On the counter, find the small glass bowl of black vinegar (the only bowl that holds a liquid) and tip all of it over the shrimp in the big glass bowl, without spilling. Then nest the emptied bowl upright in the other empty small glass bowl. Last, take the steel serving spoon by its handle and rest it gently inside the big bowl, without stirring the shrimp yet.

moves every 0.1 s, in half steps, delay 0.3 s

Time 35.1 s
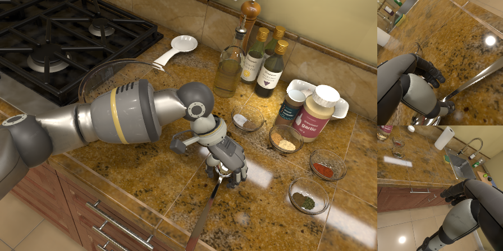C548 R492547235500600500597500524081t513490603i518589604m503590605r489590602l476588586e505521161 L539641339500600500409500541033t513483604i518438605m503438605r489438602l477436592e445614334

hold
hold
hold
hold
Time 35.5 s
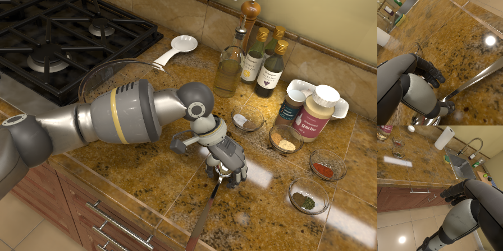C548 R492547235500600500597500524081t513490603i518589604m503590605r489590602l476588586e505521161 L539641339500600500409500541033t513483604i518438605m503438605r489438602l477436592e445614334

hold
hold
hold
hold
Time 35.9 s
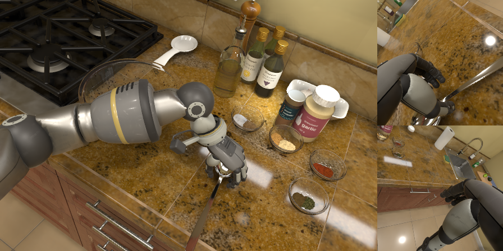C548 R492547235500600500597500524081t513490603i518589604m503590605r489590602l476588586e505521161 L539641339500600500409500541033t513483604i518438605m503438605r489438602l477436592e445614334

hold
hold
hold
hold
